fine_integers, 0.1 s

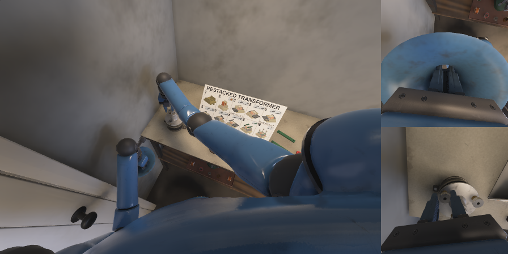R 683 -67 105, 0 0 -100, -31 -95 0, 29. L 400 146 53, 0 0 -100, -65 -76 0, 13. Base. Head -17 57. Camera 97 -21 798, 52 -16 -84, -30 -96 0
68265,-6653,10531,-30997,4978,27,2908,40007,14569,5316,29415,-10950,0,1316,0,0,0,-3007,9988

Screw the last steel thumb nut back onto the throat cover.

68194,-6620,10593,-31397,68,36,8,40001,14566,5361,29415,-10951,3,1816,1,2,3,-3000,9988
